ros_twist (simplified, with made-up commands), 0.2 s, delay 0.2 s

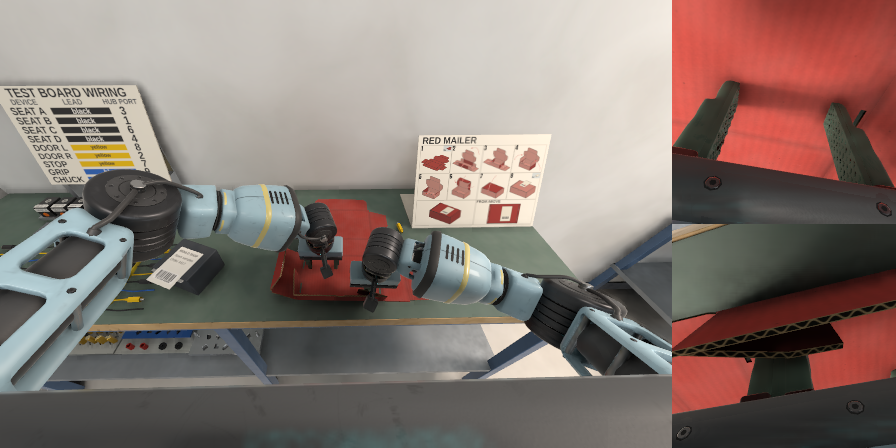R 421 -95 16, 14 3 -99, 4 100 4, 0. L 509 27 16, 17 -1 -98, 4 100 0, 64. Base. Head -1 45. Camera 99 -2 589, 71 -2 -70, -2 -100 0

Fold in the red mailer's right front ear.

right_twist: {linear: {x: 0.084, y: -0.135, z: 0.067}, angular: {x: 0.30, y: -0.04, z: -0.01}}
right_gripper: {position: 0.045}
left_twist: {linear: {x: 0.000, y: 0.000, z: 0.000}, angular: {x: 0.00, y: 0.00, z: 0.00}}
left_gripper: {position: 0.060}
cmd_vel: {linear: {x: -0.001, y: 0.002}, angular: {z: 0.00}}
head: {pan: 0.00, tilt: 0.00}
